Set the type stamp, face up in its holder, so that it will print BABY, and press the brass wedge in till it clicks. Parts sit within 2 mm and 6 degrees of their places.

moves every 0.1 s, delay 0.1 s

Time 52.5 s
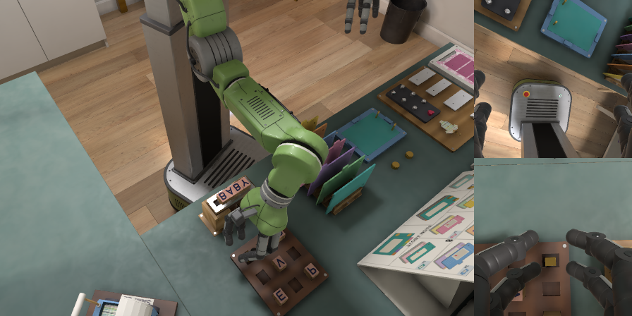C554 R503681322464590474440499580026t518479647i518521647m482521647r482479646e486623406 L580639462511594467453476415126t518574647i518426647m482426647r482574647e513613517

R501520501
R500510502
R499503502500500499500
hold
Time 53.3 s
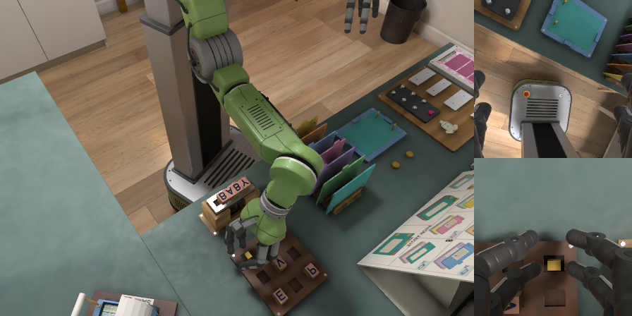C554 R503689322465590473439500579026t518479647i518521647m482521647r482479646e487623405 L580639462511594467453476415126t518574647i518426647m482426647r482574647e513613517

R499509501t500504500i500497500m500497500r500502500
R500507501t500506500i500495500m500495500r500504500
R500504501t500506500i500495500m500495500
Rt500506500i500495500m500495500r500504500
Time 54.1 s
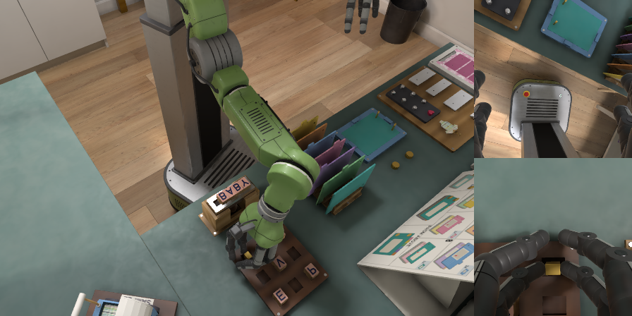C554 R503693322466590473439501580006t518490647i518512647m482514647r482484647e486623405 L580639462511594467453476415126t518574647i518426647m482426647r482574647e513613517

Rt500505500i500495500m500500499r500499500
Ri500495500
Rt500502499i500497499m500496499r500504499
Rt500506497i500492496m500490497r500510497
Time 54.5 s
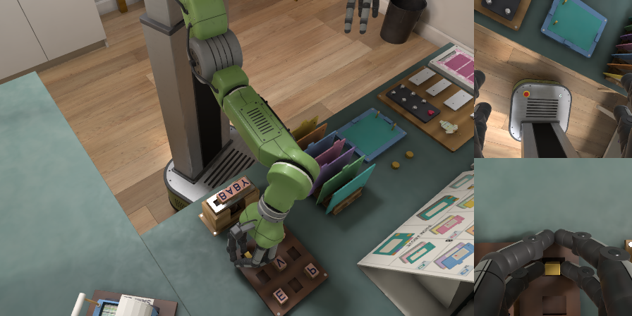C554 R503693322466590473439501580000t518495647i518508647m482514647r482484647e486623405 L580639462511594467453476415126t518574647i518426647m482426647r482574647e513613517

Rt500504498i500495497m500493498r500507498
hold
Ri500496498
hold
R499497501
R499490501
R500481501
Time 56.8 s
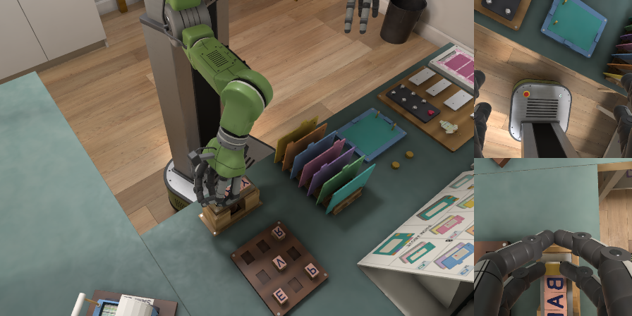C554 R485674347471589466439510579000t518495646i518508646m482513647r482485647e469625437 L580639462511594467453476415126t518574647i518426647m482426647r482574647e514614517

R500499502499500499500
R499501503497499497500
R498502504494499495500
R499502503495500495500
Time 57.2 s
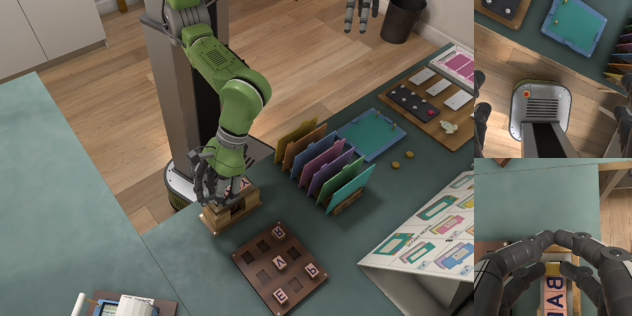C554 R485674348472589465439512578000t518495646i518508646m482513647r482485647e468625439 L580639462511594467453476415126t518574647i518426647m482426647r482574647e514614517

R500502503
R500502501
R500503500
R500502500
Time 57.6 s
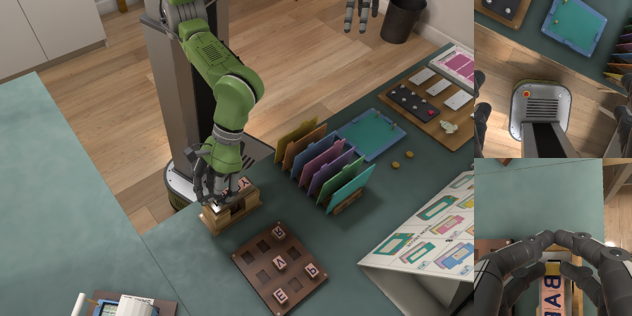C554 R485675348476589461440518578000t518495646i518508646m482513647r482485647e467624442 L580638462511594467453476415126t518574647i518426647m482426647r482574647e514614517

R499500502
R499499502501500501500
R499500502502500502500
R500501500504500503500
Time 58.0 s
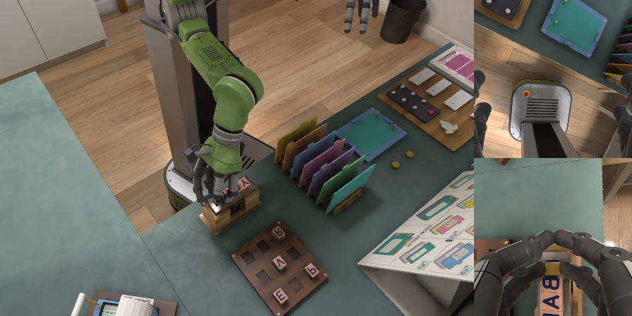C554 R484675349476589461440518578000t518495646i518508646m482513647r482485647e466624442 L580639462511594467453476415126t518574647i518426647m482426647r482574647e514614517

R501501499506500504500
R501502498507499505500m500495498
R501502498506499504500
R501501498504500503500
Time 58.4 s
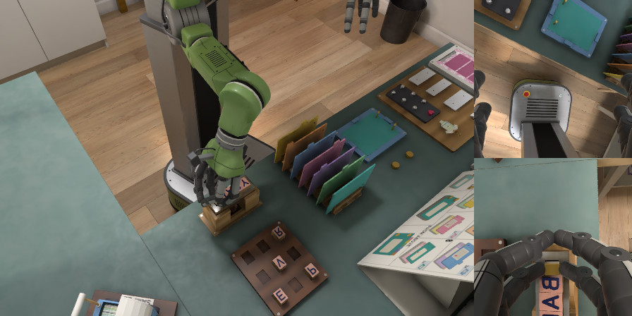C554 R485676348471590467439509579000t518495646i518508646m482513647r482485647e469625438 L580639462511594467453476415126t518574647i518426647m482426647r482574647e514614517

R501501499
R500500500501500501500
hold
hold
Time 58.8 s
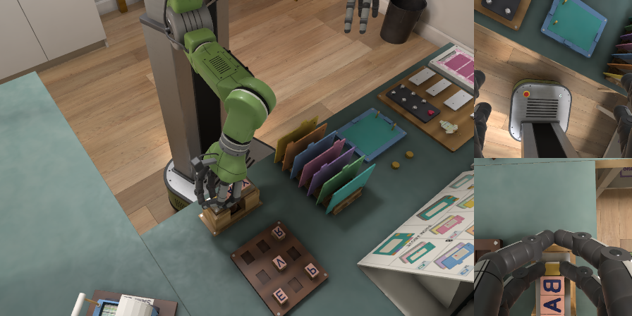C554 R485676348468590471439504579000t518495646i518508646m482513647r482485647e470625435 L580639462511594467453476415126t518574647i518426647m482426647r482574647e514614517

hold
R500500500t500500499i500499499m500496498r500505498
Rt500493500i500505500m500501499r500501499
Rt500486501i500512501m500506500r500496500
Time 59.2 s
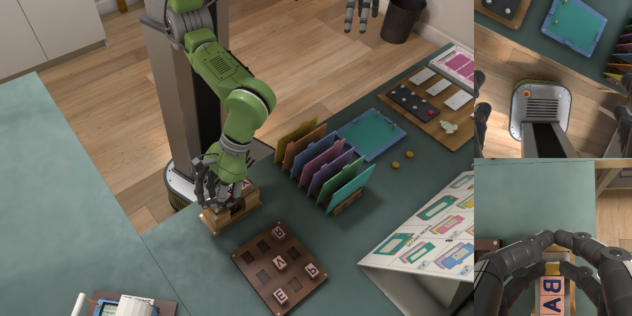C554 R485676348468590471439504579000t518495646i518508646m482513647r482485647e470625434 L580639462511594467453476415126t518574647i518426647m482426647r482574647e514614517

Rt500485501i500513501m500507500r500494500
Rm500507500r500494500
Rm500504500
Rt500499500i500501500r500499500
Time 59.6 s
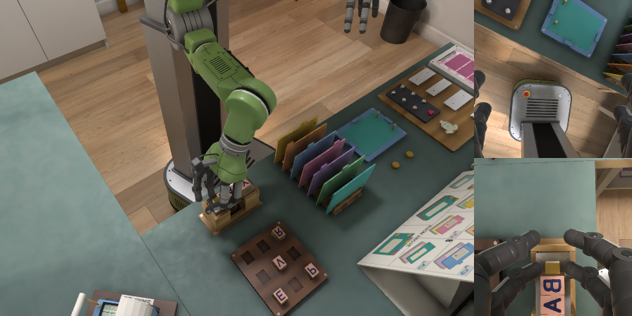C554 R485677348468590471439504579024t518480647i518520647m482520646r482480647e470625434 L580639462511594467453476415126t518574647i518426647m482426647r482574647e514614517

hold
R500498501
R500496501
R500493501499501503500
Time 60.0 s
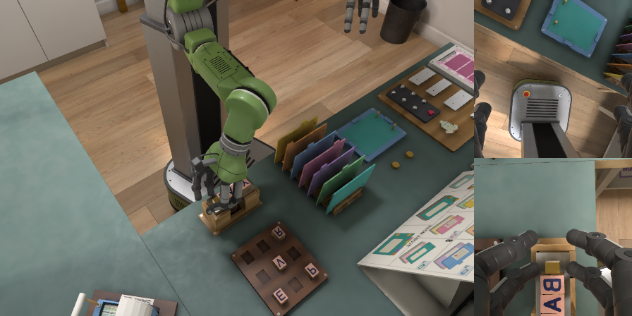C554 R485676348468590471438504579026t518478647i518521647m482521646r482479647e470625434 L580639462511594467453476415126t518574647i518426647m482426647r482574647e514614517

R500491501498502507500
R499491505499501508500
R496494510
R494497512
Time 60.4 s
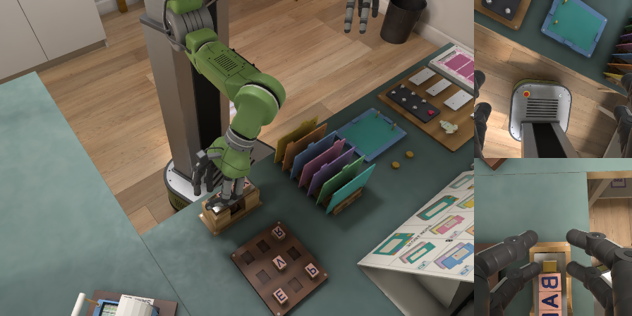C554 R485673349460587470439500580026t518478647i518521647m482521646r482479647e470625433 L580639462511594467453476415126t518574647i518426647m482426647r482574647e514614517

R494500509
R496503505
R498505502
R499506500
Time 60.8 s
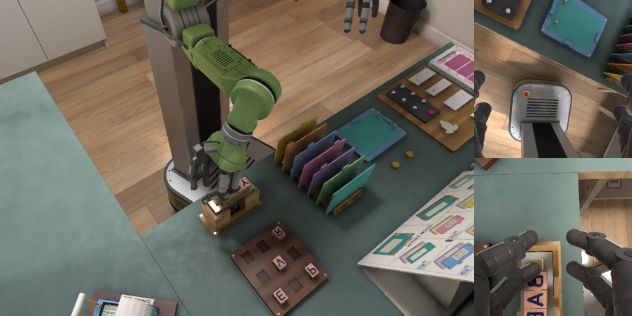C554 R482673352460587470439500580026t518478647i518521647m482521646r482479647e468625437 L580638462511594467453476415126t518574647i518426647m482426647r482574647e514614517

R499507499
R498509500
R497511501500500501500r500497502
R496512501r500496503
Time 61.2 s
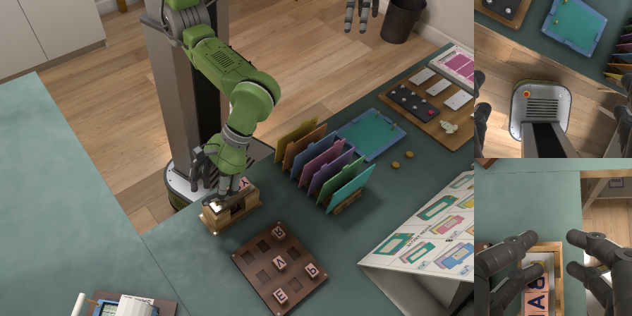C554 R483675352461587469440501580026t518478647i518521647m482521646r482482644e468625437 L580639462511594467453476415126t518574647i518426647m482426647r482574647e514614517

R496513501r500495503
Rr500494504
R496513502r500493505
R497509502r500492506
R498503503r500491506
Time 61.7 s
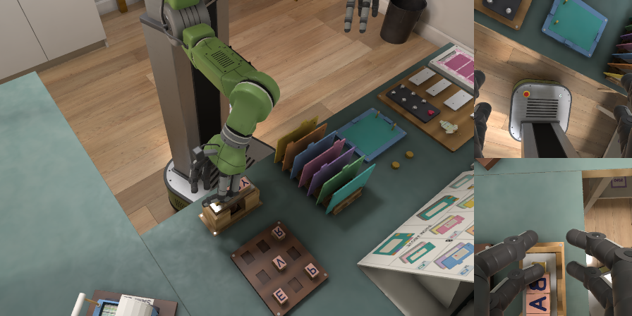C554 R483675351461587468440503580026t518478647i518521647m482521646r482483643e468625437 L580639463511594467453476415126t518574647i518426647m482426647r482574647e513614517

R499499502r500491506
R501495499r500491505
R503495494
R506496488
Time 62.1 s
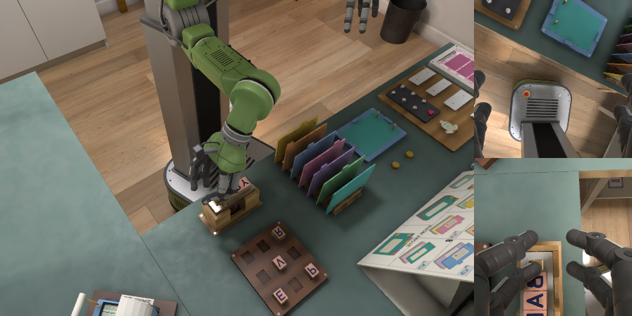C554 R483674352461587469439501580026t518478647i518521647m482521646r482477648e468625437 L580639462511594467453476415126t518574647i518426647m482426647r482574647e514614517

R507500488r500503498
R505505493r500506497
R502507497
R500506499r500503498
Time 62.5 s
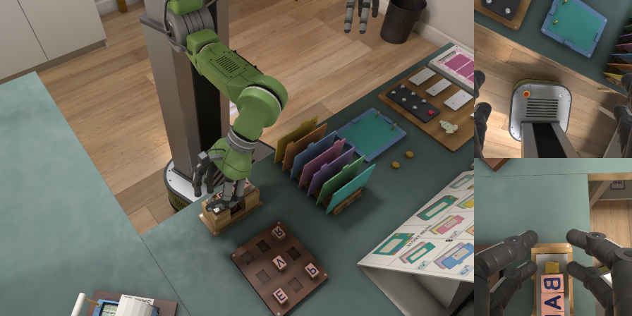C554 R485674348460586470440500580026t518478647i518521647m482521646r482476648e470625432 L580639462511594467453476415126t518574647i518426647m482426647r482574647e514614517

R499505500t500505500i500494500m500495500r500507499
R499504501
R500503501t500505500i500494500
Rt500505500i500494500m500495500r500505500
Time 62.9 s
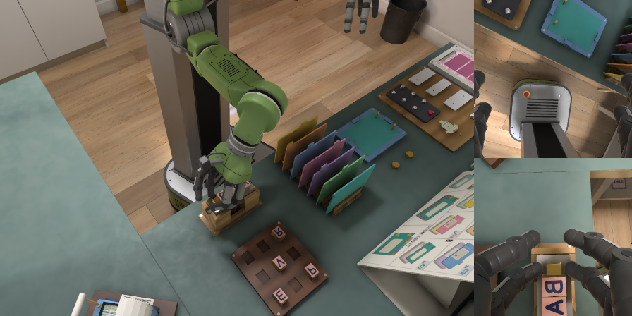C554 R485676347460586470440500580019t518482647i518517647m482518646r482483647e471625432 L580638462511594467453476415126t518574647i518426647m482426647r482574647e514614517

Rt500505500i500494500m500495500r500505500
Rt500505500i500494500r500505500
Rt500505500i500494500m500501500r500501500
Rt500505500i500494500m500501500
